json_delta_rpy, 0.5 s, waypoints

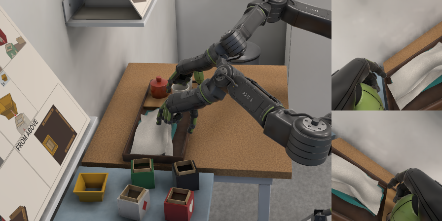R 601 25 100, 26 3 -97, 97 -1 26, 51, tips 15 2 124, 15 92 125, 6 43 74, -10 41 65, -22 40 59. L 600 209 101, 26 -3 -96, -97 -1 -26, 51, tips 15 -2 124, 15 -92 125, 6 -44 74, -10 -41 65, -21 -39 60. Base. Camera 366 1485 937, 17 -84 -52, -99 -16 -6

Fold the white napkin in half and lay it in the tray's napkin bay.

{"right": {"position": {"x": -74.6, "y": -6.8, "z": 47.9}, "rotation": {"roll": -0.3, "pitch": 2.5, "yaw": -0.1}, "thumb": {"thumb_x": 0.1, "thumb_y": 0.0, "thumb_z": -0.3}, "index": {"index_x": 0.5, "index_y": 0.2, "index_z": -0.3}, "middle": {"middle_x": 0.0, "middle_y": 0.1, "middle_z": -0.1}, "ring": {"ring_x": 0.0, "ring_y": 0.0, "ring_z": 0.8}, "little": {"little_x": 1.0, "little_y": -1.0, "little_z": 0.0}}, "left": {"position": {"x": -75.6, "y": 5.7, "z": 47.7}, "rotation": {"roll": -0.4, "pitch": 2.5, "yaw": 0.0}, "grip": 0.52, "thumb": {"thumb_x": 0.1, "thumb_y": -0.1, "thumb_z": 0.0}, "index": {"index_x": -0.1, "index_y": 0.3, "index_z": -0.4}, "middle": {"middle_x": 0.0, "middle_y": 0.0, "middle_z": 0.1}, "ring": {"ring_x": 0.0, "ring_y": 1.0, "ring_z": 0.5}, "little": {"little_x": 0.3, "little_y": 0.0, "little_z": 0.0}}}
